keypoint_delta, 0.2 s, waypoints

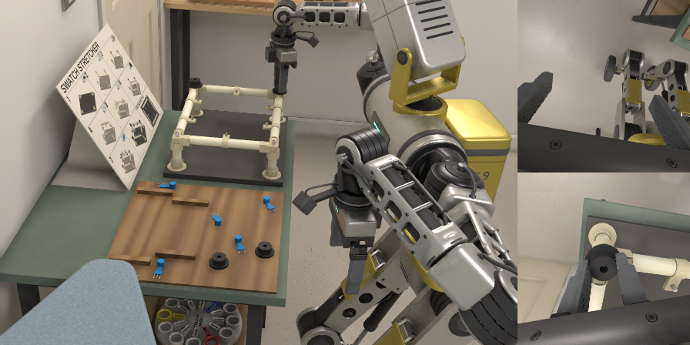R 101 793 1731, 0 100 0, 31 0 -95, 28. L 175 697 850, 0 100 0, -11 0 99, 110. Base. Camera 920, 3 53 85, 100 -5 0

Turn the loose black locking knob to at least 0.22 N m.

R500501500495500509505500491 L500500500
